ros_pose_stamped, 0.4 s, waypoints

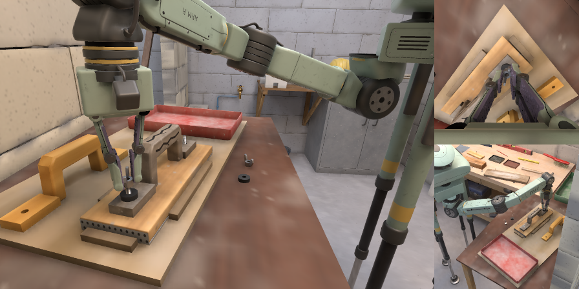R 536 577 986, 0 0 -100, 55 83 0, 14. Base. Camera 266 811 1169, 42 -82 -38, -88 -47 2
pose: {position: {x: 0.5360, y: 0.5769, z: 0.9864}, orientation: {x: 0.288, y: 0.957, z: 0.002, w: 0.001}}
gripper: {position: 0.0144}
base: {forward: 0.0000, left: 0.0000, turn_left: 0.000}

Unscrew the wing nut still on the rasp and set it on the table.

pose: {position: {x: 0.4948, y: 0.5771, z: 1.0019}, orientation: {x: 0.252, y: 0.968, z: -0.002, w: 0.000}}
gripper: {position: 0.0000}
base: {forward: -0.0002, left: 0.0001, turn_left: 0.000}
